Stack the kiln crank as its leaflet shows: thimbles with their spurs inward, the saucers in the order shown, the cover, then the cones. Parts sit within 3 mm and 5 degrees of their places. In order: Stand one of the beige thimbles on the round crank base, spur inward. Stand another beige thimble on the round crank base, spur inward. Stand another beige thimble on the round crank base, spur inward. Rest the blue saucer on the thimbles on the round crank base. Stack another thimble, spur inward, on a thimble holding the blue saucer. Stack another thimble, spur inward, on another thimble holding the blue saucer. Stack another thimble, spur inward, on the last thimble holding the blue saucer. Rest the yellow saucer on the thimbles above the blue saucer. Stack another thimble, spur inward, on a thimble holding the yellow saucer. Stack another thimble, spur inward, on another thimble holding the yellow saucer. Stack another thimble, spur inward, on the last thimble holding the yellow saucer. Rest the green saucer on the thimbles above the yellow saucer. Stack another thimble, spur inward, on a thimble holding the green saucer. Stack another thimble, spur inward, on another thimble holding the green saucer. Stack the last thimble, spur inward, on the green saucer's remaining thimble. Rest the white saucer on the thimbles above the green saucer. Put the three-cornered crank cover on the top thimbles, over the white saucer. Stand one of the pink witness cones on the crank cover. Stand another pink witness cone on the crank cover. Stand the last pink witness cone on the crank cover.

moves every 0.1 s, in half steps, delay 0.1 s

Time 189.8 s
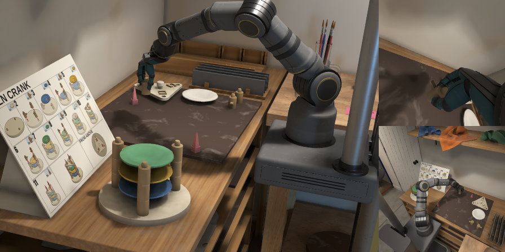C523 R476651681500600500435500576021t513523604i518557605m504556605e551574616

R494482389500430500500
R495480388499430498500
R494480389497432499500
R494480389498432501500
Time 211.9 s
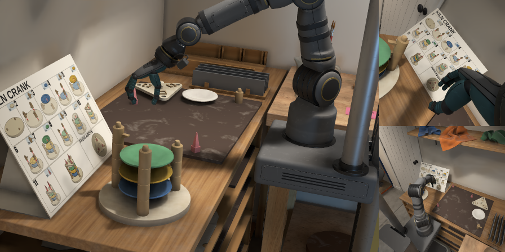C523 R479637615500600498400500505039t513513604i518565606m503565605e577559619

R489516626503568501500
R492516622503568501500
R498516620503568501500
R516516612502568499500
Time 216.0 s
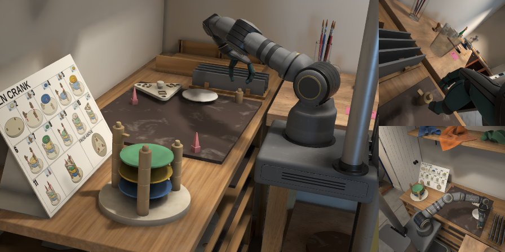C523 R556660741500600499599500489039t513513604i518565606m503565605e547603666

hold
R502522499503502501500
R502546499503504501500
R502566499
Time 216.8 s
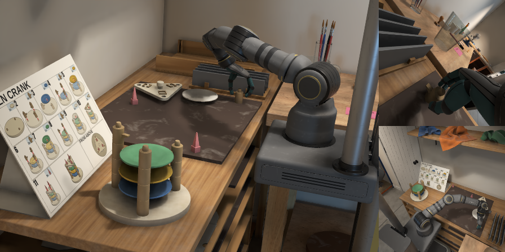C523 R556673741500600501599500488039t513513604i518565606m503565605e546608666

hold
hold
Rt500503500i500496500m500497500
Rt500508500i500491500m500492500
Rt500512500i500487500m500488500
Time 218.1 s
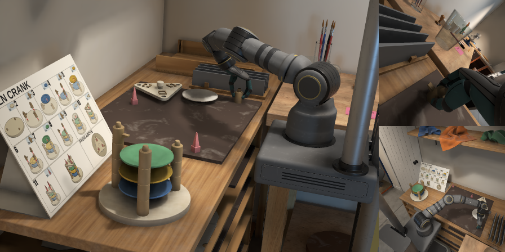C523 R556674741500600501599500488021t513521604i518555606m503554604e546609666

R500472500m500496499
R499444498498500501500
R498416492498496501500
R490408480498492501500e490454468
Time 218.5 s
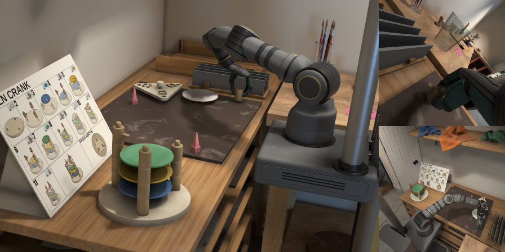C523 R556670741500600500599500488021t513521604i518555606m503554605e546607666

R478420452499480498500
R470442431499472498500
R475470440500476500500
hold
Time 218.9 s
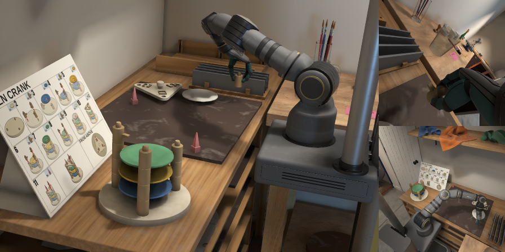C523 R553656734500600500600500498021t513521604i518555606m503554605e542597656

R498498492
R500500500499500498500
hold
hold
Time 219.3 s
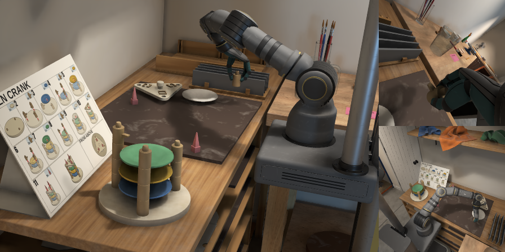C523 R552655730499600500600501503021t513521604i518555606m503554605e541594651

R492500495500498500500
R475502485500492500500
R449506466500484500500e494484464
R420510441500472500500e495472445
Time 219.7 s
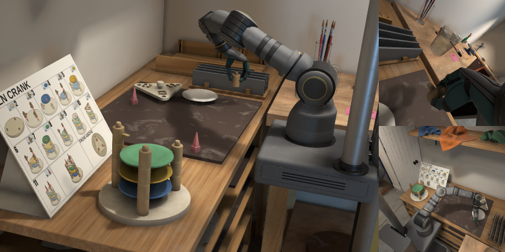C523 R549655729500600500600500506021t513521604i518555606m503554605e540594648

R391512412500460500500e498458424
R364512379500448500500e505450404
R344510342500434500500e518440391
R331504298500418500500e537432384
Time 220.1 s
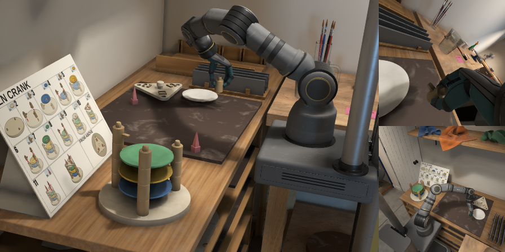C523 R533657715500600500596500527021t513521604i518555606m503554605e540588637

R328494246500398500500e559426385
R336480195498382501500e580426396
R367464160498370501500e591432415
R411448152498370501500e593442437
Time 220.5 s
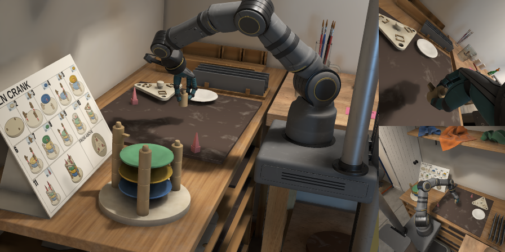C523 R499656665500600500557500582021t513521604i518555606m503554605e553572613

R458436163498374501500e585452455
R501430189498382501500e577462470
R533428223498394501500e566472479
R553432267499410498500e554480486
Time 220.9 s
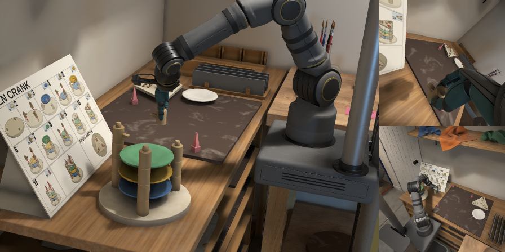C523 R492645606499600500484500599021t513521604i518555606m503554605e568565606

R558440318499428498500
R548456375499450498500
R530474433497472499500
R512490474
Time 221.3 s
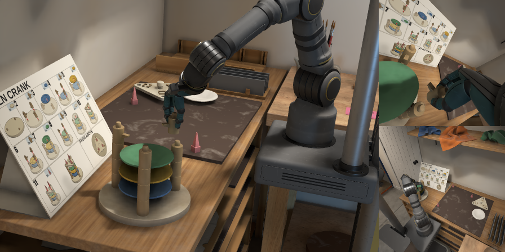C523 R501636576499600500447499585021t513521604i518555606m503554605e573563605

R502498496
hold
hold
R500498504500500500500
hold
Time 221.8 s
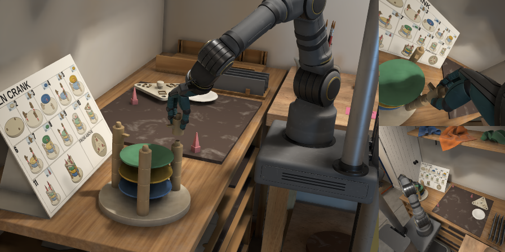C523 R503635573499600499443500582021t513521604i518555606m503554605e574563605

hold
R499500505500498500500
R497500507
hold
hold
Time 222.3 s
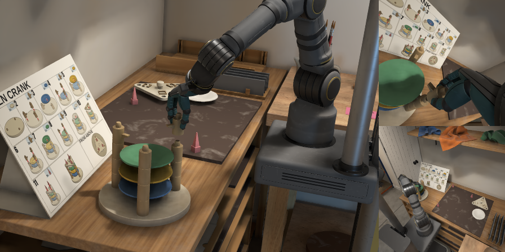C523 R503635573499600500442500581021t513521604i518555606m503554605e574563605

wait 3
R500498504
hold
hold
R500498504
hold
hold
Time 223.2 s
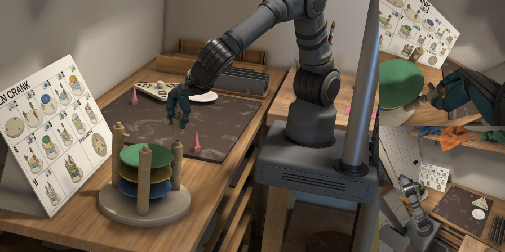C523 R503635574499600500442500581021t513521604i518555606m503554605e575563605

hold
R500510500502502499500
R502520499
R501528497
R502528499
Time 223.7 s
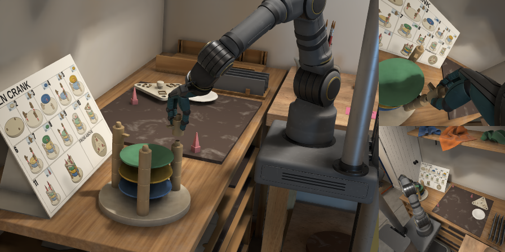C523 R503636573500600500443500582021t513521604i518555606m503554605e574563605

R501524502
R499520503
R499516503
R499514503
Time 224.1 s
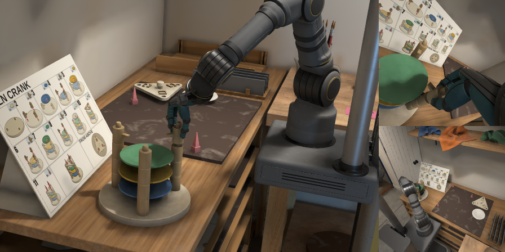C523 R503641573500600500443499582021t513521604i518555606m503554605e573564603

hold
R499504503
hold
hold
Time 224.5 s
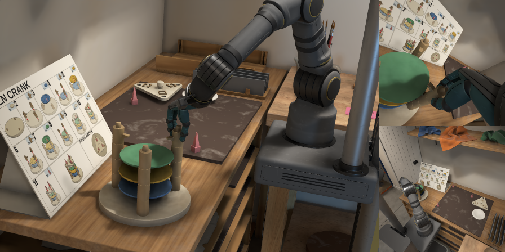C523 R503643573500600500443499582021t513521604i518555606m503554605e572564603

Rt501509498i500494498m500498499
Rt500499500i500499500m500499500
Ri500501500m500501500
Rt500499500i500502500m500502500
Rt500499500i500502500m500503500
Rt500497500i500503500m500503500
Rt500495500i500506500m500506500
Rt500497500i500504500
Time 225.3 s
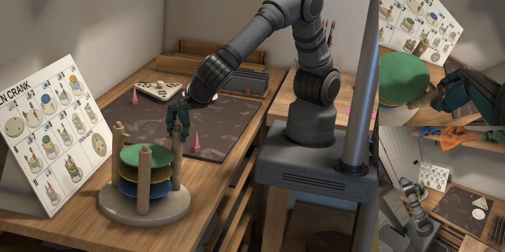C523 R503643573500600500443499582028t512518604i518559606m503558605e572564603

Rt500499500
Rt500501500
R500480504t500498500i500503499m500503500
R499448505500498500500
R491428520499492498500t500505500i500494500m500495500
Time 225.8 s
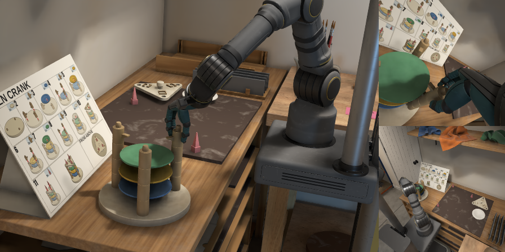C523 R503642573500600500443499582034t512516604i518563606m503563605e572564603

R481428542496482498500i499496500m500495500
R465450570493470492500i499495500m500495500
R453476596489456490500t500504500i500496500m500496500
R443496611489448486500t500502500i500498500m500499500
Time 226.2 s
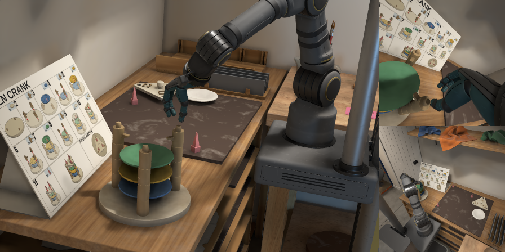C523 R500631579501600499435502576027t513520604i518559605m503559605e577561609

R441504620489444486500t501507498i500495499m500498499
R447508621489444486500t500501500i500499500m501500500
R460512623492444486500t500505499i500496499m500498500
R478520623493446485500t500499501i500500501m500499501
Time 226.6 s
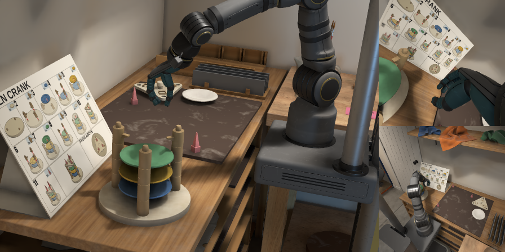C523 R491631598512599494415514550019t513524604i518555605m503557605e579559618

R502528623495446484500t500502500i500498500m500499500
R519534624495446484500t500498500i500502500
R528536623497446483500t500498500i500501500
R530538622499448482500
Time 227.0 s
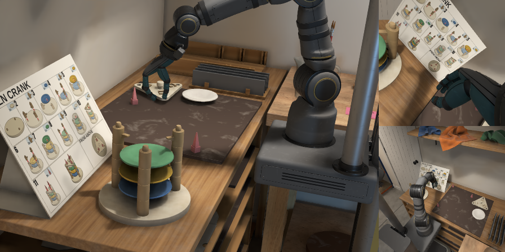C523 R490636620524597496405524520017t513525604i518554605m504556605e578558623

R530538622501448483500
R531540621501446483500
R530538620502446485500
R530538620504446484500
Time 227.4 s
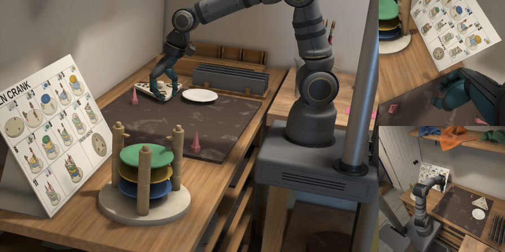C523 R496643645535594506408535485020t513523604i518555605m504556605e572560629

R532540619506446482500
R533540620509446483500
R533540620510448485500
R533538620510448485500
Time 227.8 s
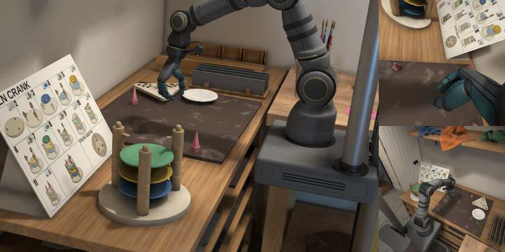C523 R501649664539590519419544461020t513523604i518555605m504556605e566564635

R534540618511448487500
R534540618511448487500
R534540618513448487500
R535538619514448489500
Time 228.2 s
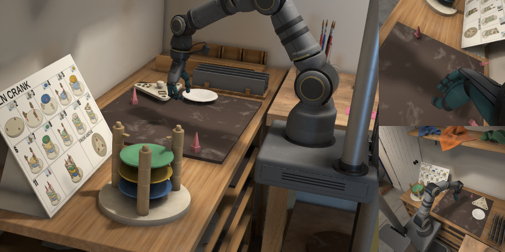C523 R507656685538585537439553441020t513523604i518555605m504556605e560569644

R536538618515446491500
R537538615516448492500
R534536610516450492500
R528530593513460494500
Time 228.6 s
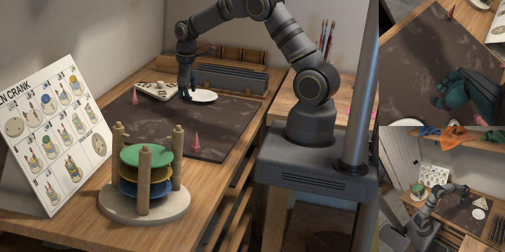C523 R513663707528579555464561430020t513523604i518555605m504556605e557576652

R520522568510470497500
R512512539506482499500
R506506517
hold
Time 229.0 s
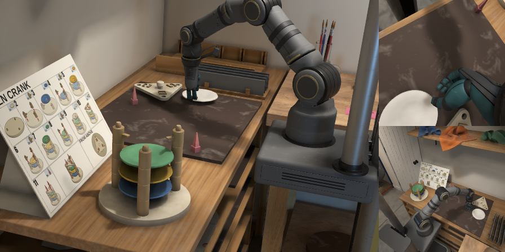C523 R517668721518575564480567428020t513523604i518555605m504556605e557580658

hold
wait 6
R499500498
hold
hold
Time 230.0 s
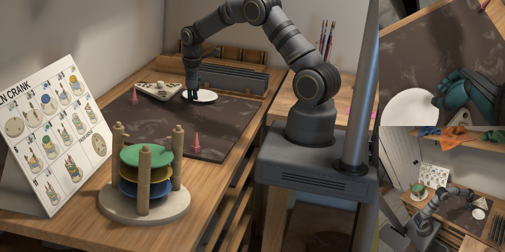C523 R517668722517574565481567428020t513523604i518555605m504556605e557580658

hold
R499514498
R499530498500498500500
R498540501
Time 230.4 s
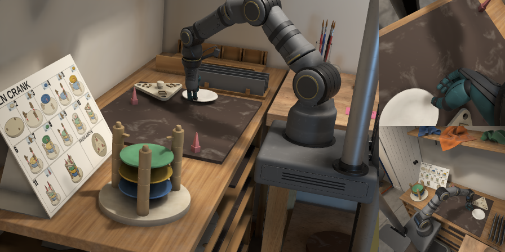C523 R517669721517574565481567428020t513523604i518555605m504556605e557580658

R500540504
R504528514
R507514524
R509504534
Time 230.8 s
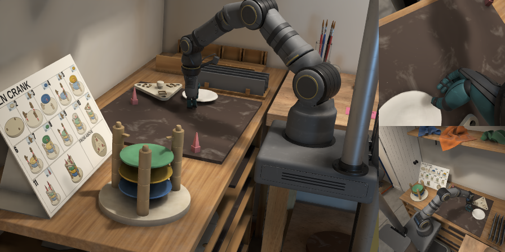C523 R517675722517574565482567428020t513523604i518555605m504556605e555583660

R510500536
R508500533
R507498526
R503500517
